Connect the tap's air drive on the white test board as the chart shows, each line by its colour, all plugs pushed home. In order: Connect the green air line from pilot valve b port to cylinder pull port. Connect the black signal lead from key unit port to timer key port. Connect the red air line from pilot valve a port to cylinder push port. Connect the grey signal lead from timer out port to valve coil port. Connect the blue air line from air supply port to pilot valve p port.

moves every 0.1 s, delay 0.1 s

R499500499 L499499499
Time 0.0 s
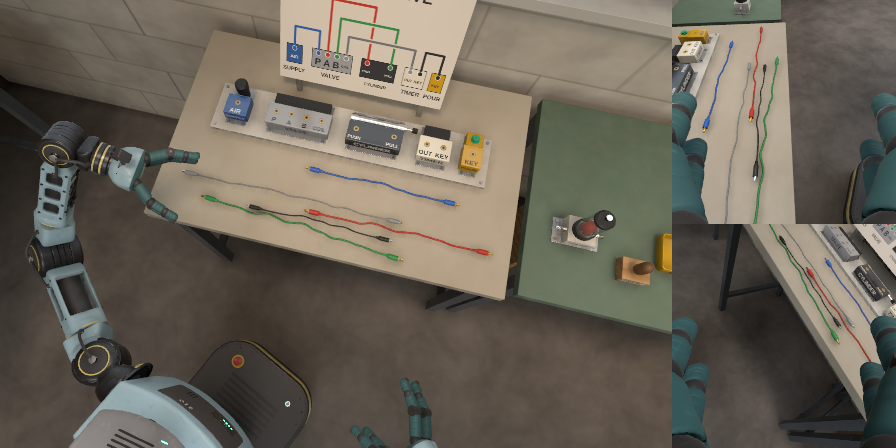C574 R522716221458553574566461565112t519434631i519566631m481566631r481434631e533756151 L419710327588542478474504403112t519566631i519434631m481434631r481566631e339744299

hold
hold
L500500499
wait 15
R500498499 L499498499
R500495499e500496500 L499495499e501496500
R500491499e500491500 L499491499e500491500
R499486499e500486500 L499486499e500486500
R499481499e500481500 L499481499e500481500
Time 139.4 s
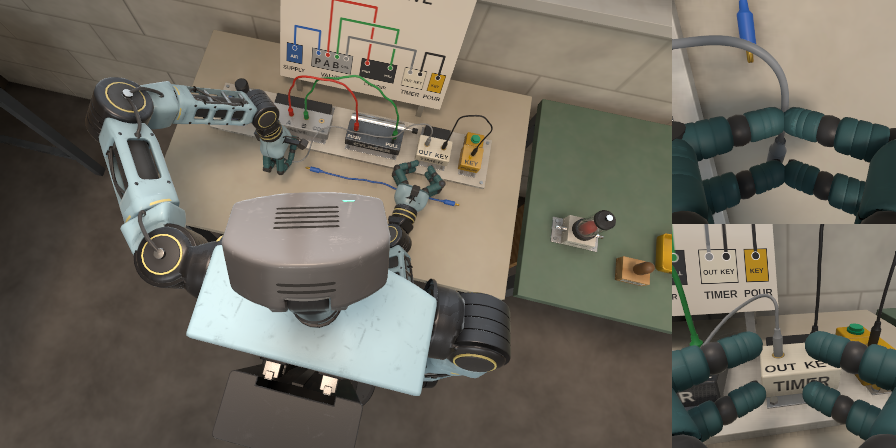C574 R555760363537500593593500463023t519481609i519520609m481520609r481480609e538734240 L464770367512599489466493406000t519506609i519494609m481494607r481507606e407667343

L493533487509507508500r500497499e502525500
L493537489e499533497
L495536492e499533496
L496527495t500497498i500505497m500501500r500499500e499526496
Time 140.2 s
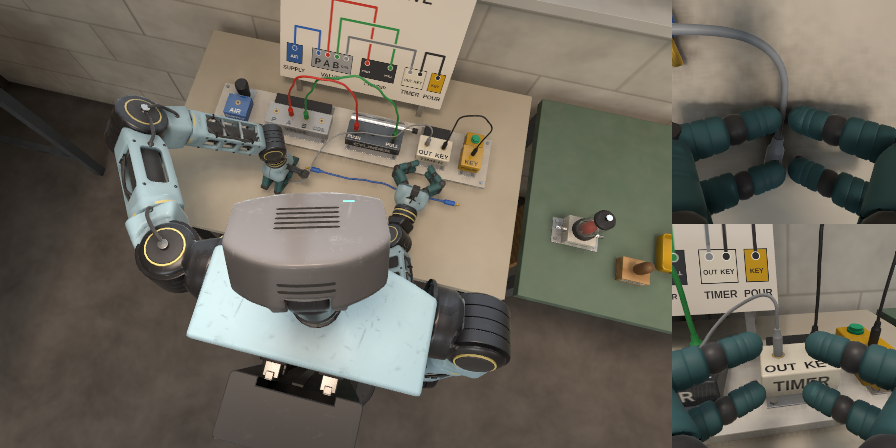C574 R555760363537500593593500463023t519481609i519520609m481520609r481480609e538734240 L461786362500600500457500410010t519514613i519487612m481492606r481514612e408680343

Lm500469510
L500504501m500469509
Lm500468509
Lm500468509
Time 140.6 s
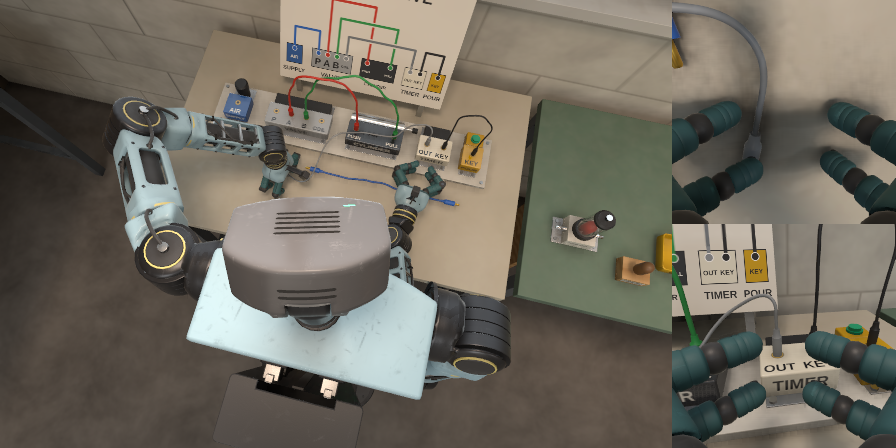C574 R555760362537500593593500463023t519481609i519520609m481520609r481480609e538734240 L461785362500600501457501410051t519534617i519466617m481478609r481533617e407679343

Lm500469508
L499499500m500493501
L499493500m500494501e493503496
L500485500t500489492i500511492m500510492r500490492e488499494
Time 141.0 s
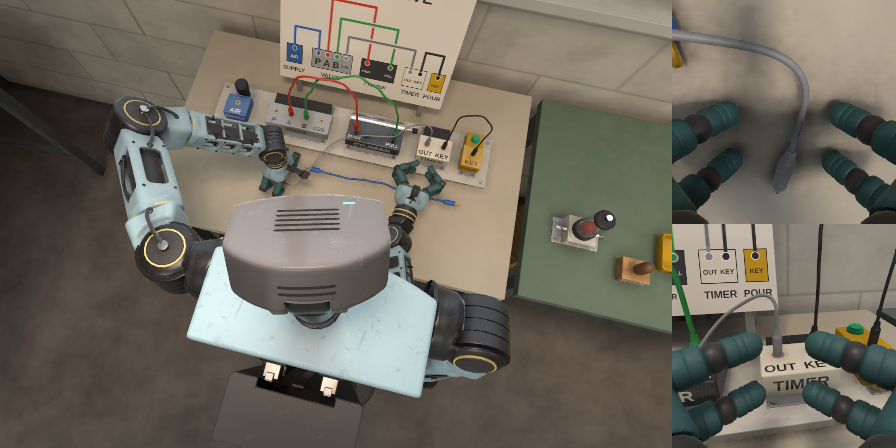C574 R555760363537500593593500463023t519481609i519520609m481520609r481480609e538734240 L461786362500600501457501410052t519534617i519466617m481463618r481534617e407680343

L500475500m500512491
L500475498t500490493i500510493m500511491r500490493
L501482498t500493498i500508497m500509495r500492497
Li500502499m500508498r500497499
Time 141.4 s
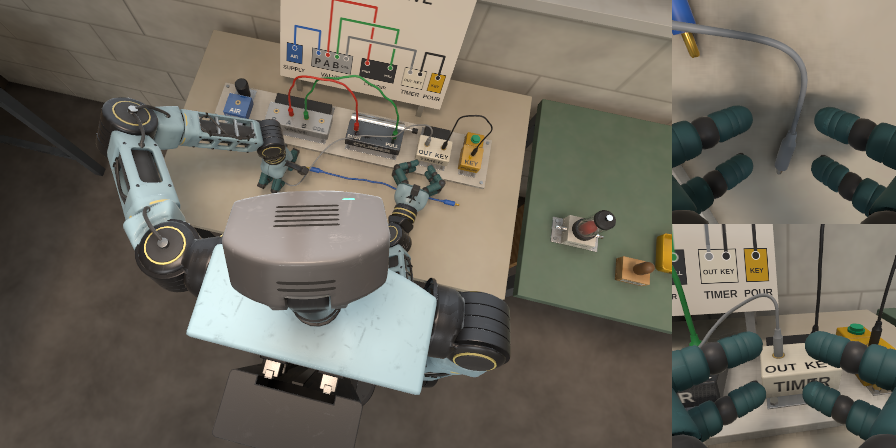C574 R555760363537500593593500463023t519481609i519520609m481520609r481480609e538734240 L460780362500600500457500410032t519524610i519475610m481473611r481525610e404678341

L501497499t500497500i500504499m500504499r500496499
Lt500499499r500498499
Lt500497499i500506498m500503498r500495498
L500500499500501500500t500499500i500501500m500502500r500499500
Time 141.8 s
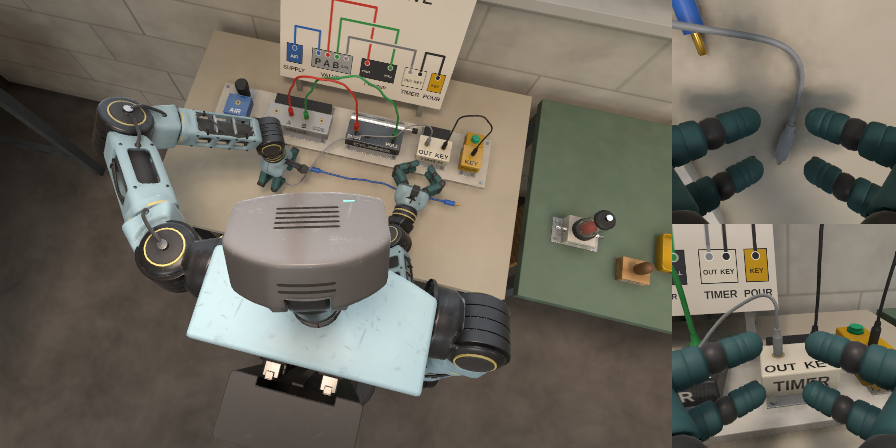C574 R555760363537500593593500463023t519481609i519520609m481520609r481480609e538734240 L461778362500600500457500410023t519519609i519480609m481479609r481520609e403678341

L499500499500503500500t500500501
L498500499500506500500
L497500498500509501500t500501500
L496499498500512501500
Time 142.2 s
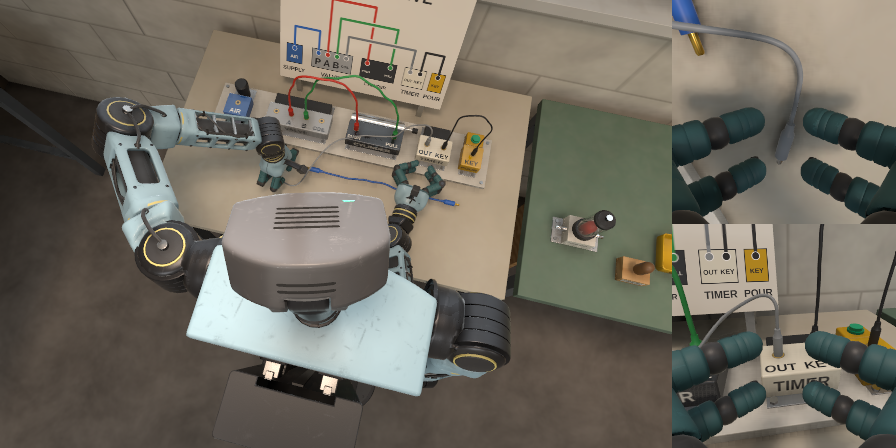C574 R555760363537500593593500463023t519481609i519520609m481520609r481480609e538734240 L460778362500600500454500411021t519518609i519481609m481481609r481519609e403678341

L496499498500513500500
L496500499500513500500
L496500499500512500500
L496500499500510500500
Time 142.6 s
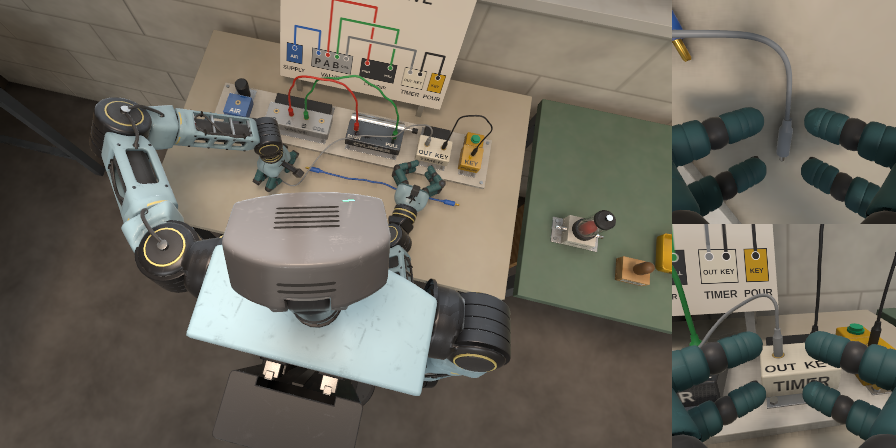C574 R555760363537500593593500463023t519481609i519520609m481520609r481480609e538734240 L459778362500600500443500418022t519519609i519481609m481481609r481519609e402677340

hold
hold
hold
hold
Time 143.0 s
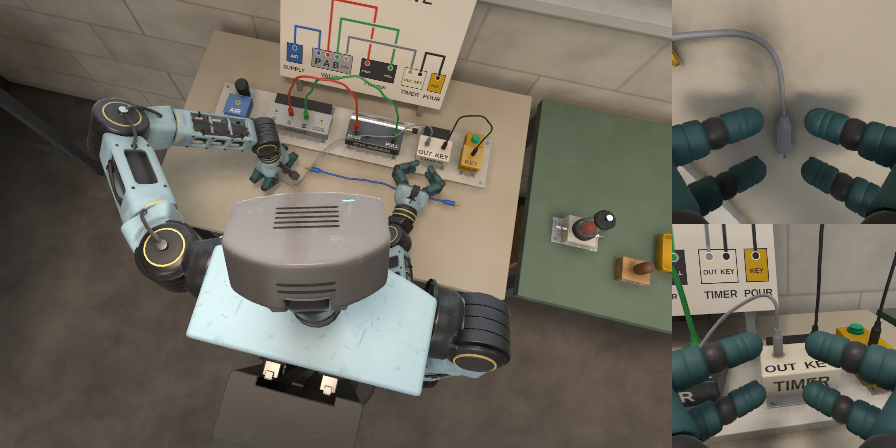C574 R555760363537500593593500463023t519481609i519520609m481520609r481480609e538734240 L458779362500600500436500423022t519519609i519481609m481481609r481519609e401677340

L501505498
L501511498501500500500
L501517498
L500519498501499501500
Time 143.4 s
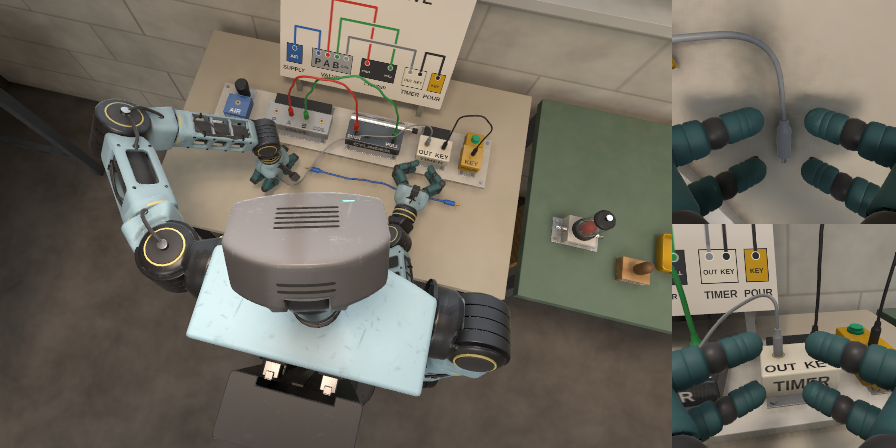C574 R555760363537500593593500463023t519481609i519520609m481520609r481480609e538734240 L458781362500600500436500423022t519519609i519481609m481481609r481519609e402678340

L500518499
L500516499
L500513499
L500510499
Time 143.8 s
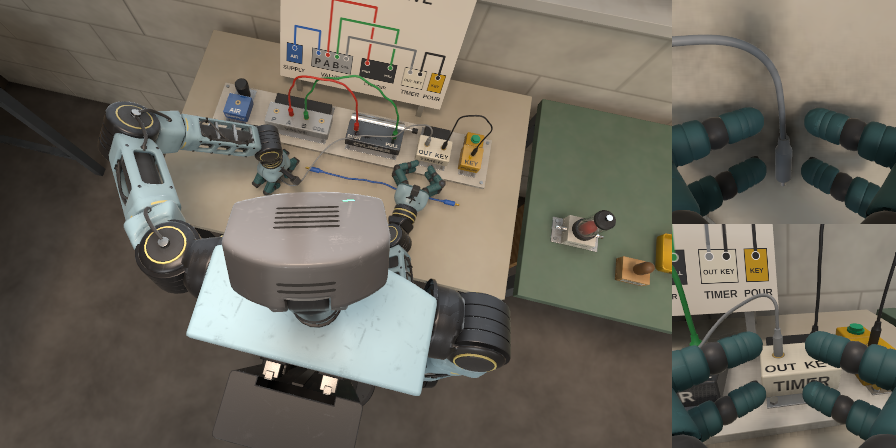C574 R555760363537500593593500463023t519481609i519520609m481520609r481480609e538734240 L458787362499600500436500423022t519519609i519481609m481481609r481519609e404681341

L501506499
L501503499
hold
Lt500496500i500504500m500505500r500495500
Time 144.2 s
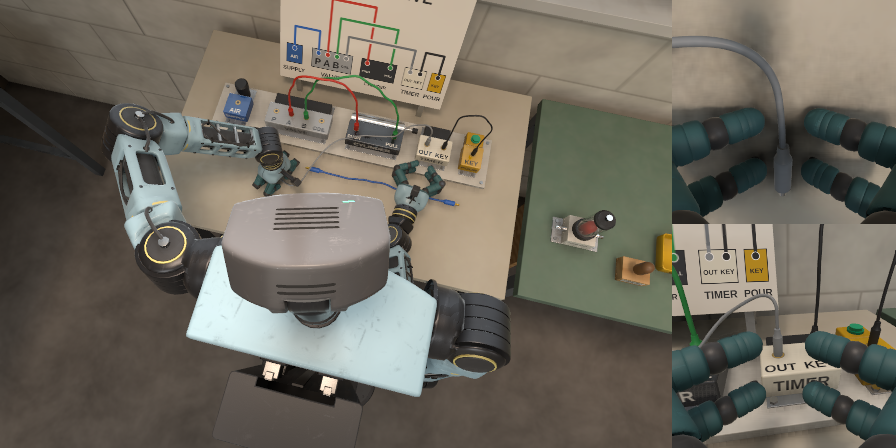C574 R555760363537500593593500463023t519481609i519520609m481520609r481480609e538734240 L458788362499600500436500423021t519519608i519481609m481481609r481519609e405682341

hold
Lt500496501i500504501
Lt500496501i500504501m500504501r500496501
Lt500496501i500504501m500504501r500496501
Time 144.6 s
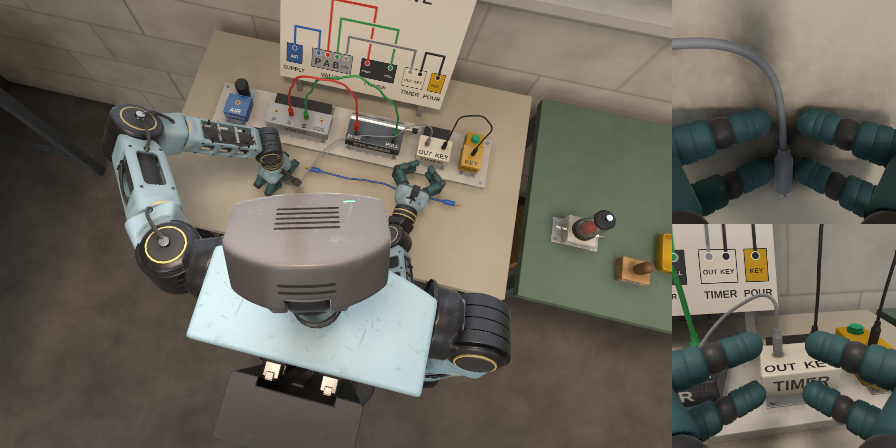C574 R555760363537500593593500463023t519481609i519520609m481520609r481480609e538734240 L458788362499600500436500423013t519514608i519485608m481486608r481514608e405683341

Lt500496501i500504501m500504501r500496501
Lt500496500i500504500m500499500r500501500
Lt500495500i500505500m500499500r500501500
Lt500495500i500505500
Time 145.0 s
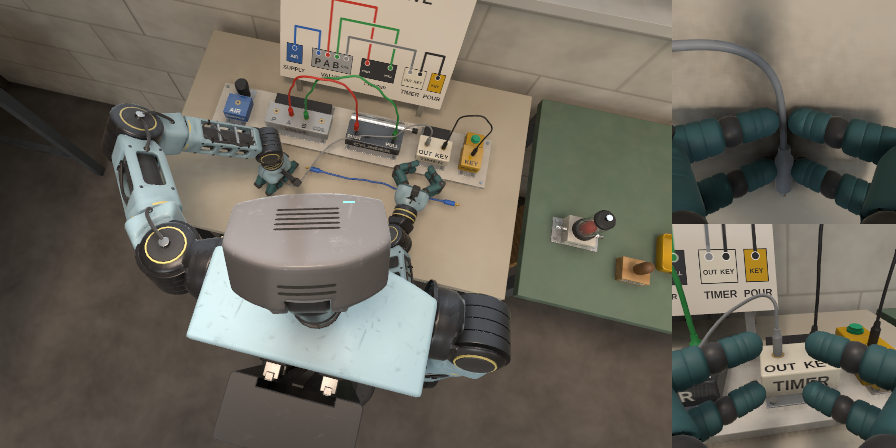C574 R555760363537500593593500463023t519481609i519520609m481520609r481480609e538734240 L458788362499600501436500423003t519509609i519490609m481488609r481513609e405683341

Lt500496501
Lt500499500i500501500m500501500r500499500
Lt500498498i500504498m500504498r500496498
L500502499i500505497m500505498r500495498
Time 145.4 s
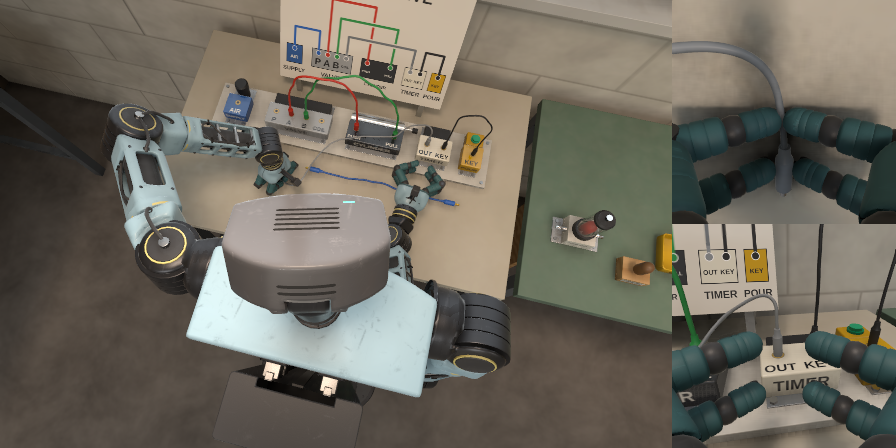C574 R555760363537500593593500463023t519481609i519520609m481520609r481480609e538734240 L458788362500600500436500423000t519507609i519491609m481487609r481513609e405683341

L500498499e502496502
L500494499m500504498r500496498
L500489499
L500486499
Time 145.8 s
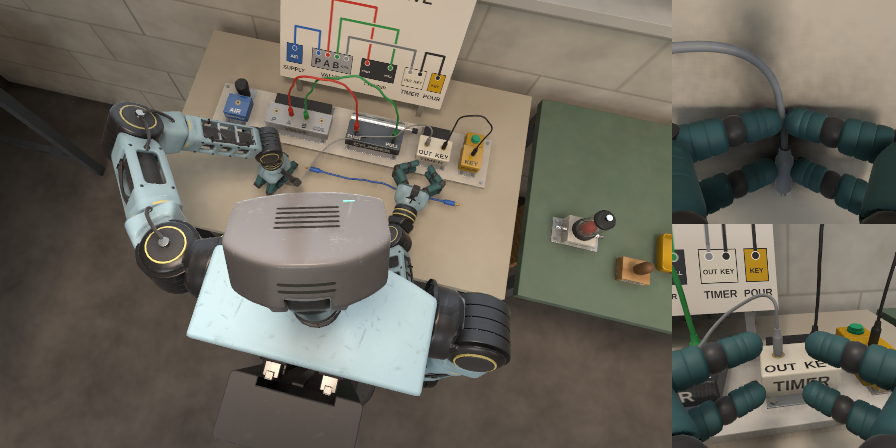C574 R555760363537500593593500463023t519481609i519520609m481520609r481480609e538734240 L458788362499600500436500423000t519508609i519491609m481489609r481512609e405682341

L500483498
L501482499
L501486499
hold
